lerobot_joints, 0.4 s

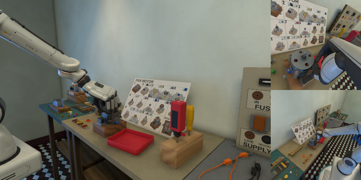R joints 19 -16 142 -58 26 83, 482 -189 112, 24 6 -97, 48 -87 7, 0, tips 23 55 154, 26 77 157, 9 62 97, -14 58 86, -31 57 78. Torso joints 399. Base. Camera -80 -742 366, 81 56 -17, 57 -82 -1
{"j1.pos": 19.4, "j2.pos": -16.0, "j3.pos": 141.9, "j4.pos": -57.8, "j5.pos": 25.5, "j6.pos": 82.7, "grip.pos": 0, "thumb_x.pos": 23.2, "thumb_y.pos": 55.0, "thumb_z.pos": 154.5, "index_x.pos": 26.1, "index_y.pos": 77.3, "index_z.pos": 157.1, "middle_x.pos": 9.3, "middle_y.pos": 62.1, "middle_z.pos": 97.4, "ring_x.pos": -14.5, "ring_y.pos": 58.0, "ring_z.pos": 86.5, "little_x.pos": -30.9, "little_y.pos": 57.2, "little_z.pos": 78.2, "t1.pos": 398.6, "forward.pos": 0.0, "left.pos": 0.0, "turn_left.pos": 0.0}

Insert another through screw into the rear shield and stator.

{"j1.pos": 19.4, "j2.pos": -16.5, "j3.pos": 141.5, "j4.pos": -56.2, "j5.pos": 26.2, "j6.pos": 80.5, "grip.pos": 0, "thumb_x.pos": 23.5, "thumb_y.pos": 57.5, "thumb_z.pos": 153.3, "index_x.pos": 26.1, "index_y.pos": 74.3, "index_z.pos": 156.0, "middle_x.pos": 9.1, "middle_y.pos": 62.4, "middle_z.pos": 97.0, "ring_x.pos": -14.7, "ring_y.pos": 58.1, "ring_z.pos": 86.6, "little_x.pos": -30.4, "little_y.pos": 57.2, "little_z.pos": 78.2, "t1.pos": 398.5, "forward.pos": -0.1, "left.pos": -0.2, "turn_left.pos": 0.0}
